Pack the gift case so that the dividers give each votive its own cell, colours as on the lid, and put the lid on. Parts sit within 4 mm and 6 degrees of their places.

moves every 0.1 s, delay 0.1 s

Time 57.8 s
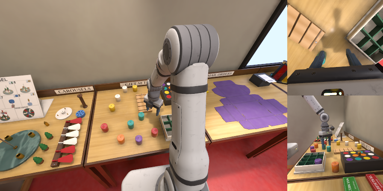C543 R513657377501600500582499442064e526527317

R463503501
R475503501
R488503501
R496501501
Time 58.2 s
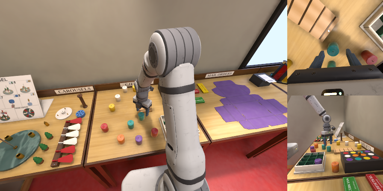C543 R499658377500600500582500442064e518529319

hold
hold
R498505500
R497512500
R497517500
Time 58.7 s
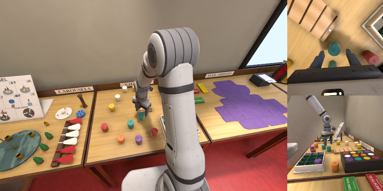C543 R498660377500600500582500442064e517530321

R499517500
R500512500
R501507500500500500474
R500502500
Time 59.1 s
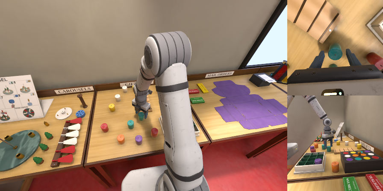C543 R497666377500600500582500442064e516533324

hold
hold
hold
hold
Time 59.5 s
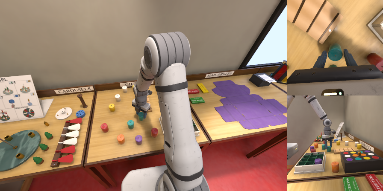C543 R497666377500600500582500442042e515533325

R501499500
R503493500
R507485499
R518477498
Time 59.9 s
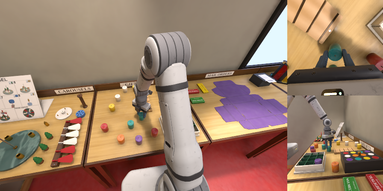C543 R498665377500600500582500442041e516533324

R531472498
R546472498
R557476497
R563484496
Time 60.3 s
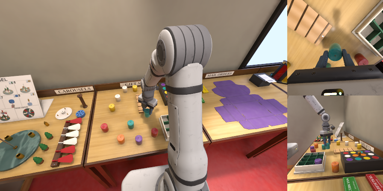C543 R513653376500600500582501442041e527525314

R564492496
R565497497
R565500497
R560502497
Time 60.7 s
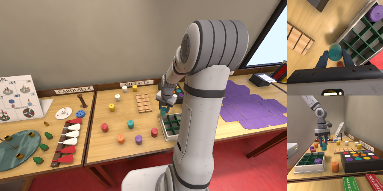C543 R541650375500600500582501442041e538524311

R552503497
R539505498
R527505499500500500500
R513504500
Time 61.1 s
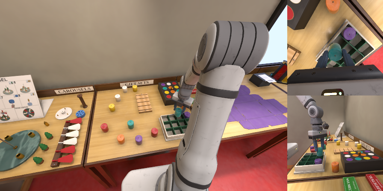C543 R559651374500600500582500442041e544525312

hold
hold
hold
R500502500
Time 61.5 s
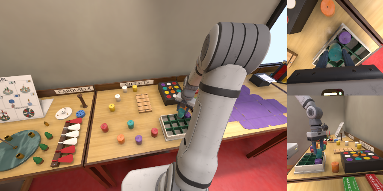C543 R563652374500600500582500442041e546525313

R500506500
R500511500
R500515500
R500516500
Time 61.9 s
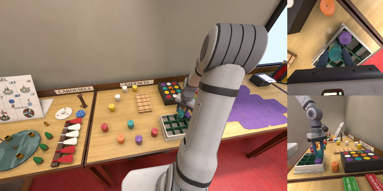C543 R563655374500600500582500442041e547526315

R500516500
R500512500
R500509500
R500505500
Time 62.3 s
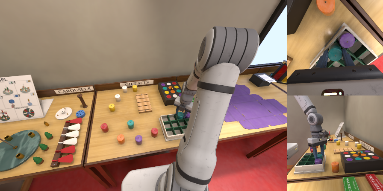C543 R563662374500600500582500442041e548529320

R500503500500500500510
R500501500500500500509
hold
hold
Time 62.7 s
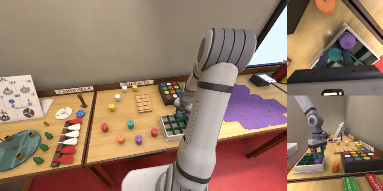C543 R563663374500600500582500442041e548530321

R500498500
R500493500
R499487500
R497484502
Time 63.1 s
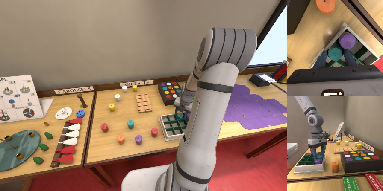C543 R563661374500600500582500442050e548528319

R493485507500499500514
R484489516500496500500
R475493525500494500500
R465497535500492500500
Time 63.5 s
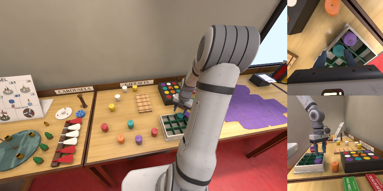C543 R558656379500600500584500445060e544528319

R458499542500491500500
R454501544500490500500
R453502545500490500500
R453502546500490500500
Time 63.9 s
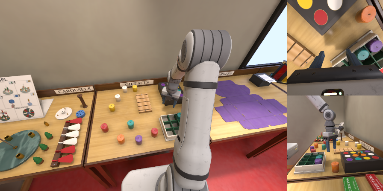C543 R540655396500600500590500457064e536535330

R454502546500490501500
R454502545501490501500
R454502545501490501500
R453503546500490500500
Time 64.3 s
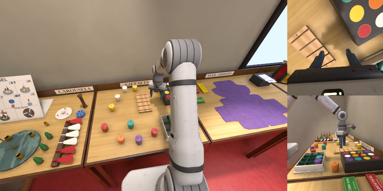C543 R522656413500600500595500469064e528542339

R453503546500490500500
R453503546501490501500
R454502545501490501500
R457502543501490500500
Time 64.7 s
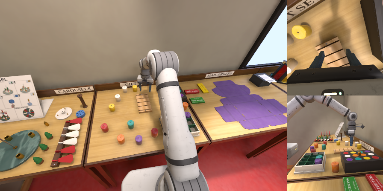C543 R500657435500600500599500485064e516563354

R462502539501491500500
R470502530501494501500
R480502521501496501500
R490501511
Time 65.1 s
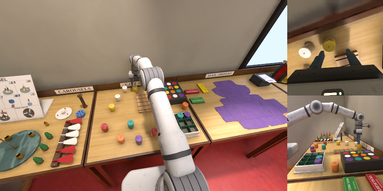C543 R486658449500600500600500496064e510580361

R497500504500499500500
hold
hold
R499505500
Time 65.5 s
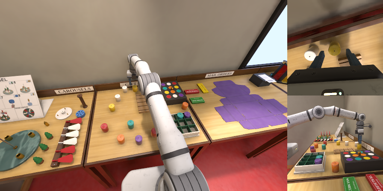C543 R483658452500600500600500498064e508587363

R498511499
R498516499
R500516500
R501511500
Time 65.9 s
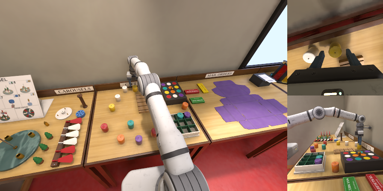C543 R482663451500600500600500498064e508588363

R500506500500500500474
R500502500
hold
hold
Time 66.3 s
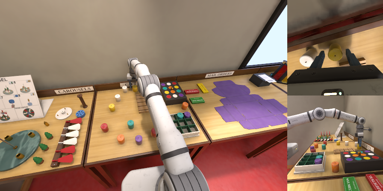C543 R482666452500600500600500498054e508590364

hold
hold
R500498499
R502492497501501500497
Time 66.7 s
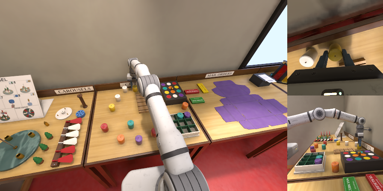C543 R482666452500600500600500498041e508590364

R505485493501502500497
R513480485500503500497
R521480476500505500497
R530483465500507500497
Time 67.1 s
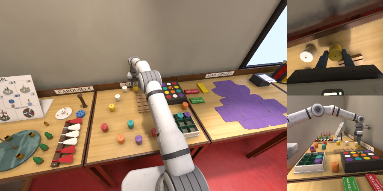C543 R486660447500600500600500495041e511574359

R536488456500509500497
R540491452499510500497
R541493451499511500497
R541494451499511500497
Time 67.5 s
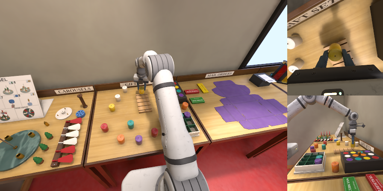C543 R502655429500600501598500481041e520551346

R541494450499510500497
R542494451499510500497
R542493451499511499497
R541493451499511499497
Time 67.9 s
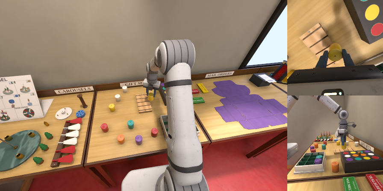C543 R517653411499600501595501468041e527540336

R540494451500510500497
R541495451500510500497
R541496452499510500500
R537499456499509499500
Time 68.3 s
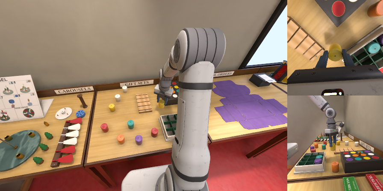C543 R537651388499600501588501452041e536527318

R532502463499508499500
R524504472499506500500
R516505482499504500500
R508504491
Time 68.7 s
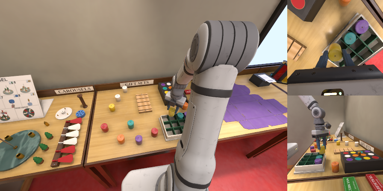C543 R549651374499600501582501443041e540524312

hold
hold
hold
R500502501500501500500
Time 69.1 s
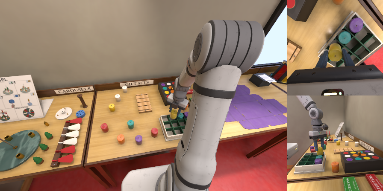C543 R551652372500600500582500442041e541524311

R500506501
R500511501
R500514500
R500516500
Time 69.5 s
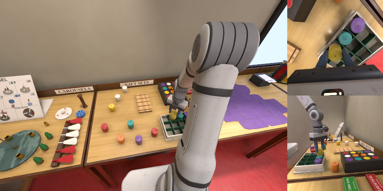C543 R551656372500600500581500442041e541525313

R500515499
R500512500
R500509500
R500505500
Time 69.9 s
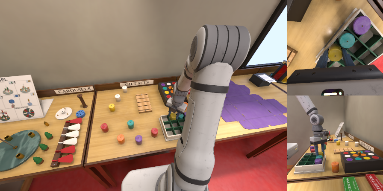C543 R551662372500600500581500442041e542527318

R500502500500500500510
R500501500500500500509
R500500500
hold
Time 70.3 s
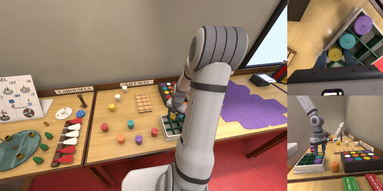C543 R551663372500600500581500442050e542528319

R500498500
R500493500
R499487500
R493484498
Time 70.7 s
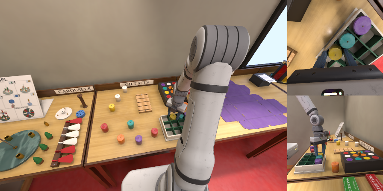C543 R551661372500600500581500442050e542528318

R484485497500500500514
R470489495
R458493494
R448497492
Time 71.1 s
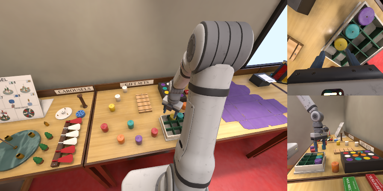C543 R541656371500600500581500442064e538525313

R441500490
R438501490
R437502490
R437502490500500500500
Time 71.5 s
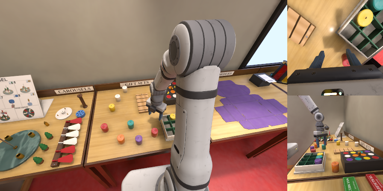C543 R513656366500600500581500442064e525524310

R437502490
R437502490
R437502490
R437502490
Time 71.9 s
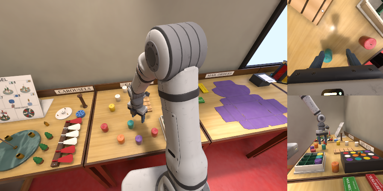C543 R489656362501600500581499442064e516525310

R437503490
R437503490
R438502491
R442502491
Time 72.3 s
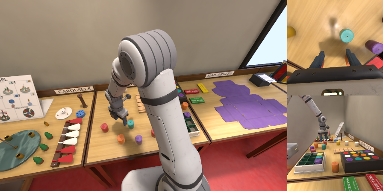C543 R462657357501600500581499442064e503528310

R447502492
R459503494
R472503496
R486501498
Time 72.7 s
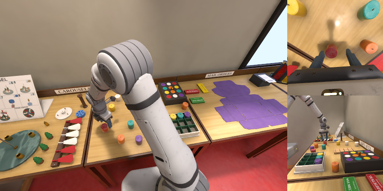C543 R441658354500600500581500442064e490534310

hold
hold
hold
hold
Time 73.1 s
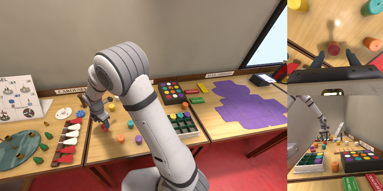C543 R440658354500600500581500442064e490535310

R499501500
R497502500
R497506500
R498510500
R499515500
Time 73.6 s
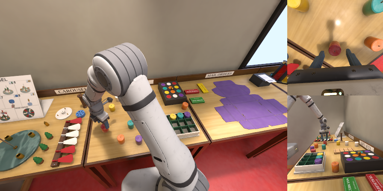C543 R439660354500600500581500442064e489535311

R500516500
R500512500
R501507500500500500474
hold
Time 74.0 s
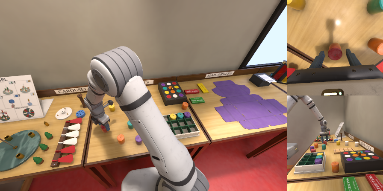C543 R439666354500600500581500442064e486538313

hold
R500500500
hold
hold
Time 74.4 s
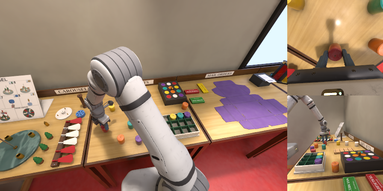C543 R439666354500600500581500442041e486539313

R500499500
R504492501
R510483502
R523475503
R537472505
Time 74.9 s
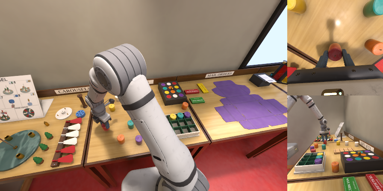C543 R444660355500600500581500442041e491534311

R551472508
R561475509
R566482510
R567490510
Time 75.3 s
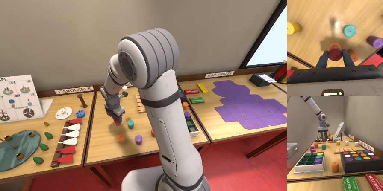C543 R465651358499600500581500442041e504527307

R567496510
R567499510
R567500510
R567501511
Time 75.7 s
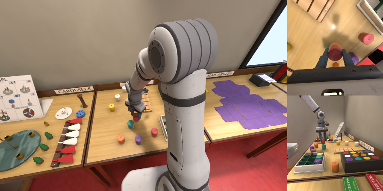C543 R493649363499600500581500442041e518523305

R567502511
R567503510
R563503510
R556504509
